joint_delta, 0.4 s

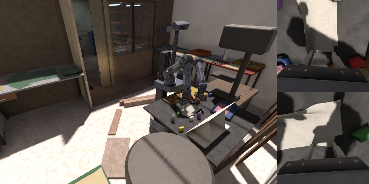R joints -6 46 -40 108 19 27 -32, 413 -353 825, 0 0 -100, -12 -99 0, 60. L joints -45 78 -13 60 -3 56 -62, 484 -172 847, 0 0 -100, -96 26 0, 59. Torso joints 545. Base. Camera 989 -1538 1759, -64 58 -51, 67 74 0

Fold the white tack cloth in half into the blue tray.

R519516514490505489493500 L500501500498500501500500 B500500500
